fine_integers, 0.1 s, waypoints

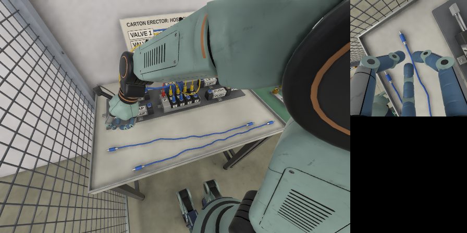R 368 316 149, 5 49 -87, 52 -76 -40, 14, tips 0 -15 147, 13 8 146, -12 7 146. Base. Head -17 53. Camera 52 188 553, 58 -18 -80, -29 -96 0
36848,31628,14929,-25549,-6965,-2538,1364,0,-1520,14661,1255,778,14628,-1245,744,14626,0,0,0,-2973,9231

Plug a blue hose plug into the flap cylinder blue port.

35799,33395,11952,-24408,-3561,-1351,1424,0,-1511,14660,1306,804,14648,-1298,770,14647,-27,-10,2,-2947,9101
